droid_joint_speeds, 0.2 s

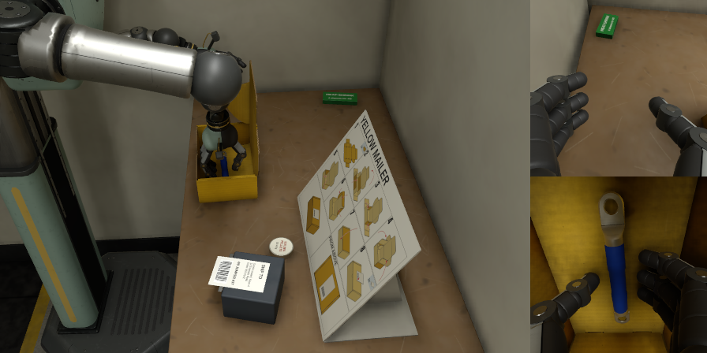R joints 79 8 -116 100 -62 -16 -6, 388 16 22, 2 5 -100, -99 -11 -2, 40, tips 0 -30 145, 23 29 146, 0 27 147, -23 28 147. L joints -37 -3 27 132 -33 -31 108, 423 327 119, 86 -1 -52, -1 -100 1, 65, tips 0 42 145, 23 -41 147, 0 -40 146, -23 -41 146. Torso joints 817. Base. Camera 495 -1080 942, 0 75 -66, 100 -2 -2

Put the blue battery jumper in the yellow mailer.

[0.00, 0.00, 0.00, 0.00, 0.00, 0.00, 0.00, 0.51, 0.000, -0.034, 0.000, 0.000, 0.060, -0.006, 0.000, 0.036, 0.000, 0.000, 0.036, 0.000, 0.00, 0.00, 0.00, 0.00, 0.00, 0.00, 0.00, 0.48, 0.000, 0.000, 0.000, 0.000, 0.000, 0.000, 0.000, 0.000, 0.000, 0.000, 0.000, 0.000, 0.000, 0.000, 0.000, 0.00]
